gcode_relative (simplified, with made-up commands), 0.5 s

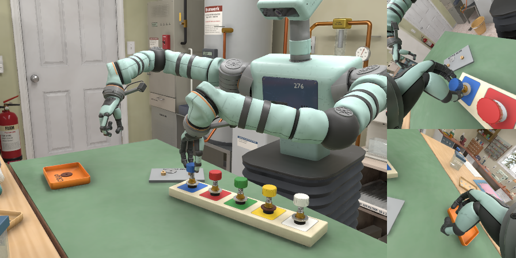R 541 -327 980, -5 17 -98, 96 29 0, 14, tips 14 20 90, 14 58 92, 6 36 62. L 505 -51 944, 0 1 -100, 36 93 1, 32, tips 13 -17 104, 21 -62 105, 5 -62 105. Base. Camera 1191 576 1263, -72 -65 -23, -67 74 0

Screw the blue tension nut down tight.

T1 G91 G1 X-0.1 Y0.0 Z0.0 A0.0 B0.0 C0.0 S14.8
T2 G91 G1 X0.4 Y-0.1 Z0.0 A0.0 B-0.5 C55.4 S32.5
T2 M100 (index) -1.0 0.2 0.0
